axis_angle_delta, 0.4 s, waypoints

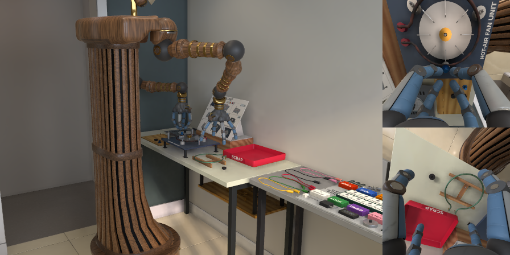R 378 -388 179, 0 0 -100, 42 91 0, 195, tips 0 -109 179, 110 0 179, 0 110 179, -110 0 179. L 467 110 148, -1 1 -100, -78 -63 0, 32, tips 0 26 179, 25 0 179, 0 -26 179, -26 0 179. Base. Camera -1233 -2184 789, 60 77 -22, 79 -61 0

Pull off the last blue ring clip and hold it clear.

right position: 0.0 0.1 0.1; rotation: -0.10 -0.99 0.00 0.1; thumb: 0.0 -0.1 0.0; index: 0.0 0.0 0.0; middle: 0.0 0.0 0.0; ring: 0.0 0.0 0.0
left position: 0.2 -0.2 -0.7; rotation: -0.55 -0.83 -0.05 0.6; gripper: 3.2; thumb: 0.0 0.0 0.0; index: 0.0 0.0 0.0; middle: 0.0 -0.1 0.0; ring: 0.0 0.0 0.0
base: 0.0 0.0 0.0
